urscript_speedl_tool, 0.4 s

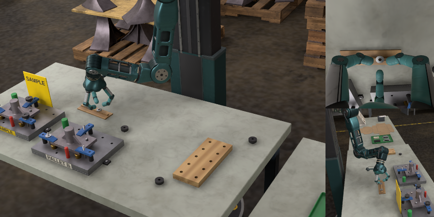R -357 1046 1769, 0 100 0, 37 0 -93, 32, tips 0 -25 136, 22 12 135, -21 12 135. Base. Camera 1080, -4 52 85, 100 8 0

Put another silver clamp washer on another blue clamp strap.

speedl(in_tool([-0.001, 0.000, 0.056, 0.00, 0.00, 0.00]), a=5)
rq_move(203)
set_thumb([0.000, 0.000, 0.000])
set_index([0.000, 0.000, 0.000])
set_middle([-0.001, 0.000, 0.002])
set_base([0.000, 0.000, 0.000])
